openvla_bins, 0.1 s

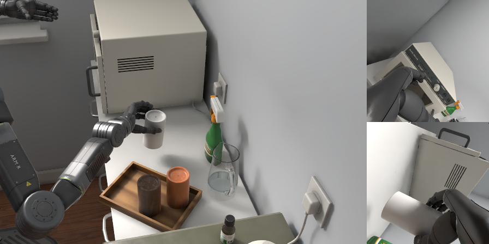R -99 2 1408, 83 8 55, -41 -58 70, 61, tips 16 8 124, 21 83 125, 4 83 125, -13 83 122, -28 80 109. L -507 -389 1552, 78 46 -42, -59 36 -72, 96, tips 15 12 123, 21 -106 124, 4 -106 125, -13 -107 122, -28 -104 102. Camera 1027, 3 -78 -62

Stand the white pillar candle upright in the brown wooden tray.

121 137 116 128 126 126 122 128 128 128 128 128 128 128 128 128 128 128 128 128 128 128 128 128 128 128 128 128 255 128 128 128 128 128 128 128 128 128 128 128 128 128 128 128
